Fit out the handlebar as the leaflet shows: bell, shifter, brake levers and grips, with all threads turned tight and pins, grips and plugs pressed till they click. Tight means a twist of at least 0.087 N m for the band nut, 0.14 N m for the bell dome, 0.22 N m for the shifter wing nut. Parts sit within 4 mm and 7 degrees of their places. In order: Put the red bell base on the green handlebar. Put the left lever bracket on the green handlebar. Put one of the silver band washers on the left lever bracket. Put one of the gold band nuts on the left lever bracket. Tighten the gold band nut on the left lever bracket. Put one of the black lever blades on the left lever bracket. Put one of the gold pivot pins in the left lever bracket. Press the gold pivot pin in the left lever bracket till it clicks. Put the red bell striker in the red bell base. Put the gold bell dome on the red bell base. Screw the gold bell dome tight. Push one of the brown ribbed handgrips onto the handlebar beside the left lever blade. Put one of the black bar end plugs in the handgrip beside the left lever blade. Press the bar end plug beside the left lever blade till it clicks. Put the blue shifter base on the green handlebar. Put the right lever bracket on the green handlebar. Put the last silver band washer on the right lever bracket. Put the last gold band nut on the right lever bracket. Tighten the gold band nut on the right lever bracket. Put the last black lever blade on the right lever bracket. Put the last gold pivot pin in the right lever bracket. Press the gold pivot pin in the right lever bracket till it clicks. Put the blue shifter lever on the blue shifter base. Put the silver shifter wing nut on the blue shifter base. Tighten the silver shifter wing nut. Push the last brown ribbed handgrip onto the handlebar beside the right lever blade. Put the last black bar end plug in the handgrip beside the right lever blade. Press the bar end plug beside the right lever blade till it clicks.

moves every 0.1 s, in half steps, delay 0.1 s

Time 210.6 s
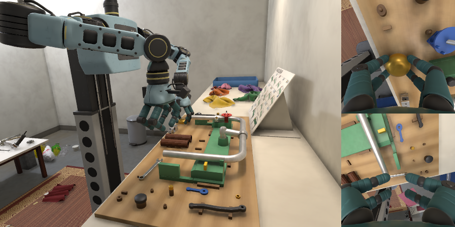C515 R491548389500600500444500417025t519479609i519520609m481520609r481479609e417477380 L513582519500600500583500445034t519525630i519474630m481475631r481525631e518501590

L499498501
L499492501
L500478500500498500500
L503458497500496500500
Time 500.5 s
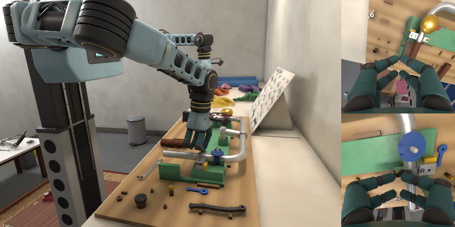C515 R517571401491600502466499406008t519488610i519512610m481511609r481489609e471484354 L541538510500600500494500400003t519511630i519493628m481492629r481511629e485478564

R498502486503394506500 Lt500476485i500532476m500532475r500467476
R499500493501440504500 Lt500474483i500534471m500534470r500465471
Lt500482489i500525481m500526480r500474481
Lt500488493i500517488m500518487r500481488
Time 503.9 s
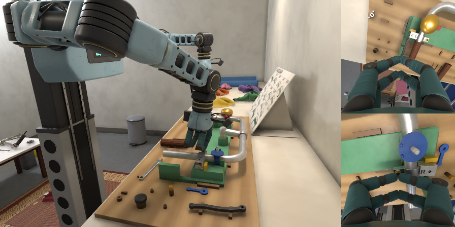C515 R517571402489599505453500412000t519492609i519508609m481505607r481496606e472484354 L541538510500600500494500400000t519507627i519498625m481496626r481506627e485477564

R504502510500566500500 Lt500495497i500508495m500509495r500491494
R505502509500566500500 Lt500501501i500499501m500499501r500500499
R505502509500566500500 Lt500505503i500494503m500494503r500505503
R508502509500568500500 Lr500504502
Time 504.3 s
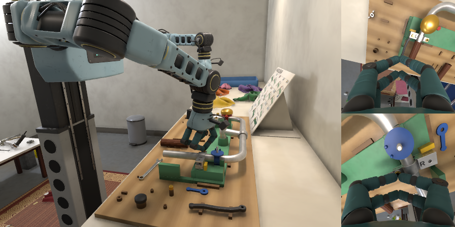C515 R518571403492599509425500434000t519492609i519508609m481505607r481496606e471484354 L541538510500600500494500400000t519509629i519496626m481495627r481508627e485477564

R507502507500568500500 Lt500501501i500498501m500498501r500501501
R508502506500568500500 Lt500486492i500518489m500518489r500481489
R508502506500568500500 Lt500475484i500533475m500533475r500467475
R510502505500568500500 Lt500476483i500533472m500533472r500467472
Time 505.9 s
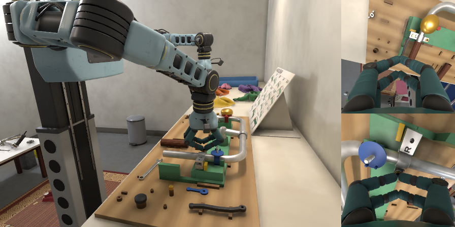C515 R522571404500599513400500502001t519491609i519508609m481507607r481494607e470484352 L541538510500600500494500400000t519507627i519498625m481496626r481505626e485477564

Ri500503500 Lt500494498i500509495m500510495r500490495
Rm500502500r500497500 Lt500500501i500499500m500501500r500499500
Rm500502502r500497502 Lt500504503i500494503m500494503r500506503
Rm500502502r500497502 Lm500495502r500505502
Rr500498502
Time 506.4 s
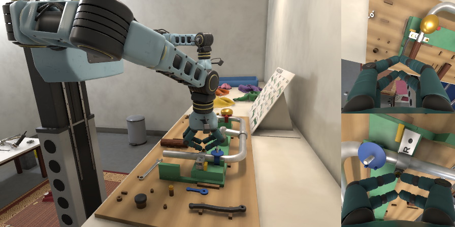C515 R521571404500599513400500503007t519488609i519511609m481509607r481491607e470484352 L541538510500600500494500400000t519509629i519495627m481494628r481508628e485477564

Lt500488494i500516491m500517491r500483491
Rm500501501 Lt500476484i500532476m500533476r500467476
Lt500474481i500534470m500535470r500465470
Lt500482488i500526480m500526480r500473480
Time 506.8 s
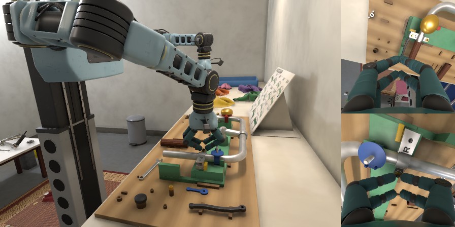C515 R521571404500599513400500502007t519488609i519512609m481511609r481489609e470484352 L541538510500600500494500400000t519507628i519497626m481496627r481506627e485477564

Lt500488493i500518488m500518487r500481488
R497502503497484500500 Lt500494497i500509495m500510494r500490494
R490502501496446498500 Lt500500501i500500501m500501500r500499500
R483502499496406498500 Lt500504502i500494503m500495502r500506502
R480500496497380500500 Lt500504502
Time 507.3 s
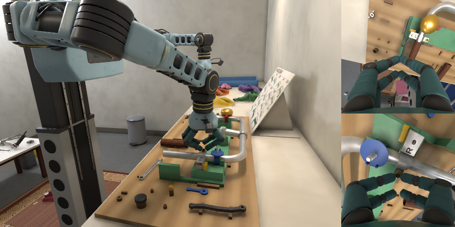C515 R521571404499599511401500487007t519488609i519512609m481511609r481489609e470484353 L541538510500600500494500400000t519509629i519496626m481495627r481507627e485477564

R480500493499368501500e500496500 Lt500500499i500499500m500499500r500499500
R482500489501364501500e499496499 Lt500486492i500519488m500519488r500480488
R485500489503376503500e497498497 Lt500475484i500533474m500534474r500466475
R490500492503416503500e496500496 Lt500477485i500532474m500532474r500468474
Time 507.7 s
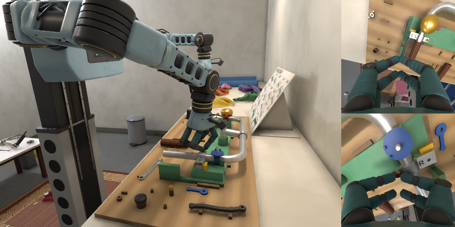C515 R518571402492599507433500426007t519488609i519512609m481511609r481489609e471484354 L541538510500600500494500400000t519507627i519497626m481495626r481506626e485477564

R494500497501454501500e497500494 Lt500483490i500523482m500524482r500476482
Lt500489495i500515490m500516490r500483490
Lt500495498i500507496m500508496r500492496
Lt500502501i500498501m500499501r500501501
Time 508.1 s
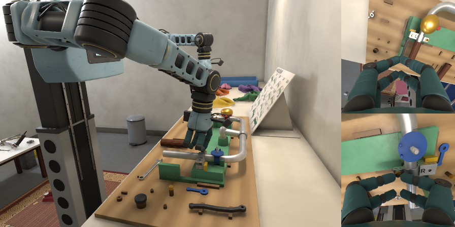C515 R517571401489599505456500410007t519488609i519512609m481511609r481489609e471484354 L541538510500600500494500400000t519508628i519497625m481496626r481506626e485477564

Lt500504503i500494503m500495503r500505503
Rt500505500i500495500m500495500r500505500
Lt500499501i500500502m500499501r500501501
Rt500505500i500495500m500495500r500505500 Lt500485493i500519490m500518489r500482489
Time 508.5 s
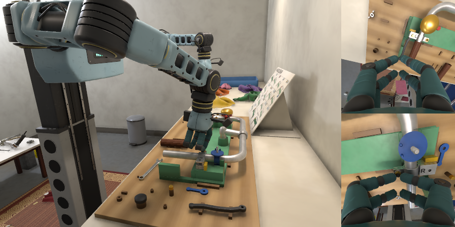C515 R517571401489599505457500410003t519491609i519510609m481509609r481491609e472484354 L541538510500600500494500400003t519511630i519492628m481492629r481510629e485478564

Rt500501500i500499500 Lt500474484i500534475m500533475r500467475
Rt500506494i500490492m500491492r500509492 Lt500475482i500533470m500533471r500467471
Rt500511489i500483484m500484484r500515485 Lt500482488i500526480m500525481r500475481
Rt500514486i500479478m500481479r500518480 Lt500488493i500518488m500517489r500483489
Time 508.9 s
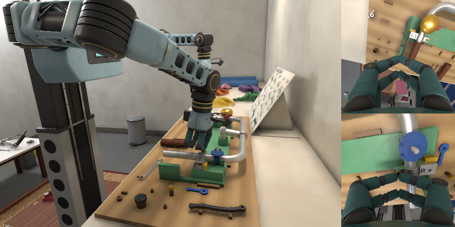C515 R517571401489599505456500410000t519492609i519508609m481506608r481495608e472484354 L541538510500600500494500400000t519506628i519497626m481496626r481506626e485478564

Ri500480479m500482481r500517482 Lt500494497i500509494m500509495r500491495
Rt500515486i500479479r500517483 Lt500500501i500499500m500499500r500500501
Lt500504502i500494503m500494503r500505503
Ri500479478 Li500495502
Lt500501500i500499501m500499501r500502501
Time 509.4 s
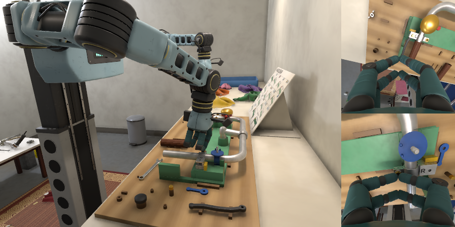C515 R517571401489599505456500410000t519492609i519508609m481505607r481495607e472484354 L541538510500600500494500400000t519510630i519494628m481492628r481509628e485478564

Lt500487493i500518489m500519489r500482489
R500502503500504500500 Lt500475485i500533475m500534475r500467475
R500502506500520500500 Lt500475483i500533471m500534471r500466471
R501502507500536500500 Lt500482488i500525480m500526480r500474480
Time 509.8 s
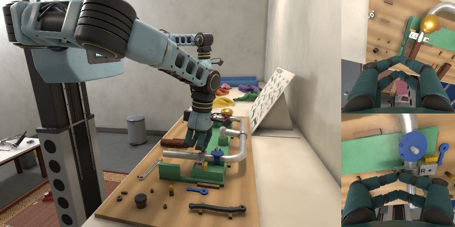C515 R517571401489599505455500410000t519492609i519508609m481505607r481495607e472484354 L541538510500600500494500400000t519507628i519498626m481496626r481506626e485478564

R502502509500548500500 Lt500488493i500517488m500518488r500482488
R504502510500554500500 Lt500494497i500509494m500509494r500490494
R504502510500558500500 Lt500500501i500499500m500500499r500499500
R505502509500558500500 Lt500504503i500494503m500494503r500505503
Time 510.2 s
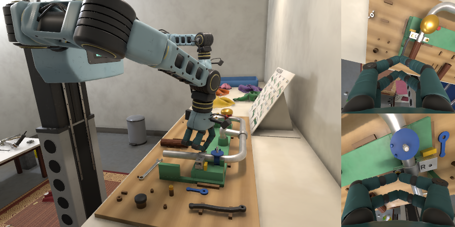C515 R518571403491599508435500424000t519492609i519508609m481505607r481495607e471484354 L541538510500600500494500400000t519508628i519497626m481495627r481507627e485478564

R505502509500558500500 Lt500504502
R505502506500554500500 Lm500497502
R504502504500540500500 Lt500488493i500516490m500517490r500483490
Lt500476485i500532476m500533476r500467476
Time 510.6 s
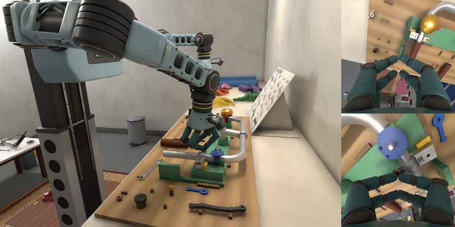C515 R519571404494599510415500447001t519491610i519508609m481505607r481495607e471484353 L541538510500600500494500400003t519511630i519492628m481491629r481510629e485478564

Rt500512490i500485486m500482482r500518483 Lt500474482i500534470m500535470r500465470
Ri500484486 Lt500482489i500525481m500526480r500474480
Lt500488494i500517489m500518488r500481488
Rt500512489i500484485 Lt500494497i500509495m500510494r500490494
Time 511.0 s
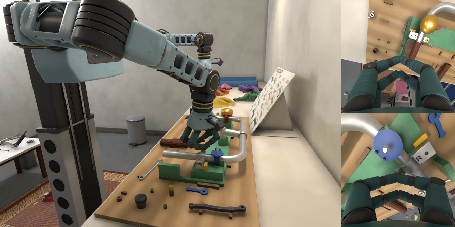C515 R519571404494599511412500453000t519495608i519504606m481505607r481496607e471484353 L541538510500600500494500400000t519507628i519498625m481496626r481506627e485478564

Ri500484485 Lt500500501i500500501m500501500r500499500
Rt500508492i500489491m500487488r500512489 Lt500504502i500494503m500495502r500506502
Rt500500498i500500499m500498497r500501498 Lm500495502r500505502
Rt500494501i500507503m500506501r500494502
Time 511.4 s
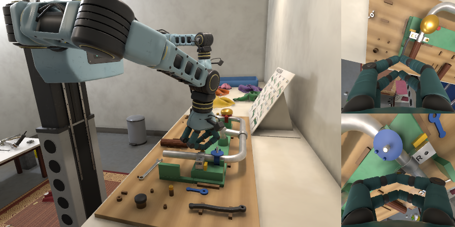C515 R519571404494599511412500453000t519494608i519504606m481505607r481495607e471484353 L541538510500600500494500400000t519510629i519494627m481493628r481509628e485478564

Rt500494501i500508503m500507501r500493502 Lt500488494i500516491m500516491r500483491
Rt500496502i500507504m500505502r500495502 Lt500476486i500532477m500532477r500467477
Rt500499501i500506504 Lt500475483i500534471m500535471r500465471
Ri500503502 Lt500482488i500525480m500526480r500474480
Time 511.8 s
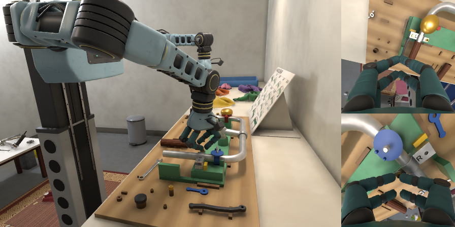C515 R519571404494599511412500453006t519488609i519510608m481511609r481489609e471484353 L541538510500600500494500400000t519507628i519498626m481496626r481506626e485478564

Lt500488493i500517488m500518488r500481488
R500502503 Lt500494497i500509494m500510494r500490494
Ri500499500 Lt500500501i500499500m500501500r500499500
Lt500504503i500494503m500495503r500506503
Lt500504502
Rt500496500i500503500m500504500r500496500 Lt500499499i500501499m500502499r500498499
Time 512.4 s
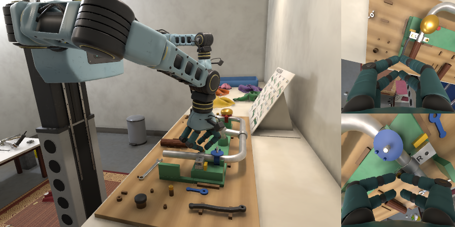C515 R519571404494599511412500453007t519489609i519512609m481511609r481489609e471484353 L541538510500600500494500400000t519510630i519494627m481493628r481509628e485478564

R500496503 Lt500485491i500521487m500521486r500478487
R500490503 Lt500474483i500534473m500534472r500465472
R497480503
R497472503 Lt500484491i500522484m500523483r500476483
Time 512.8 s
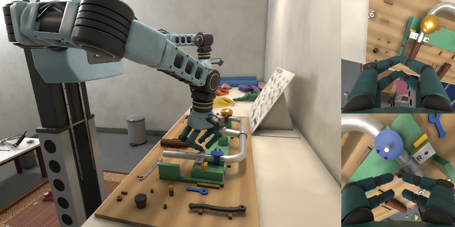C515 R519570404494599511412500453014t519485609i519514609m481515609r481485609e471484353 L541538510500600500494500400000t519507627i519498625m481496626r481506626e485478564

R499470501 Lt500490495i500514491m500515490r500484490
R500474503 Lt500496498i500506496m500507496r500493496
R500484503 Lt500502501i500497501m500498501r500502501
R500492503 Lt500504503i500494504m500495503r500505503
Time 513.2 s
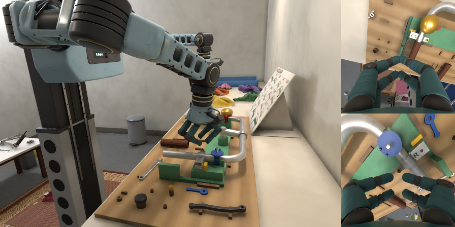C515 R519566404494599511412500453014t519485609i519515609m481515609r481485609e470482352 L541538510500600500494500400000t519508628i519497625m481495626r481507627e485478564

Lt500503502i500495503
Lt500497499i500503499m500504499r500496499
Lt500483491i500522486m500523486r500477486
Lt500473483i500535472m500535472r500464472
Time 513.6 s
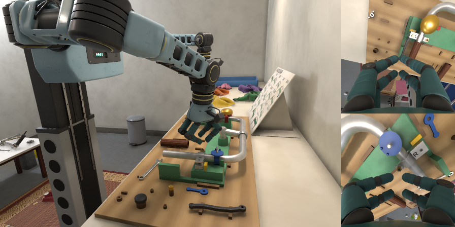C515 R519565404494599511412500453014t519485609i519515609m481515609r481485609e470481352 L541538510500600500494500400000t519509629i519495627m481494628r481508628e485478564

Lt500477485i500531475r500468474
Lt500483490i500523483m500524482r500476483
Lt500489495i500515491m500516490r500484490
Lt500496498i500506497m500507496r500493496
Lt500502501i500497501m500498501r500502501
Lt500504502i500494502m500495502r500505502
Li500495502
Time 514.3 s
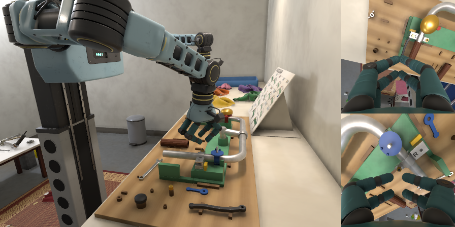C515 R519565404494599511412500453014t519485609i519515609m481515609r481485609e470481352 L541538510500600500494500400000t519509629i519495627m481494628r481508628e485478564

Lt500496498i500505498m500506497r500494497
Lt500482490i500524485m500524485r500476485
Lt500473482i500536471m500536471r500464471
Lt500477485i500531475m500531475r500468475
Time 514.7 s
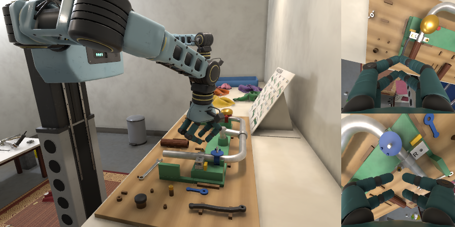C515 R519565404494599511412500453014t519485609i519515609m481515609r481485609e470481352 L541538510500600500494500400000t519507628i519497626m481496627r481506627e485478564

Lt500483490i500523483m500524483r500476483
Lt500489494i500515490m500516490r500484490
Lt500496498i500506496m500507496r500493496
Lt500502501i500497501m500497501r500502501
Lt500504502i500494502m500495502r500504502
Li500495502r500504502
Lt500496499i500505498m500506498r500494498
Lt500482491i500524486m500524486r500476486
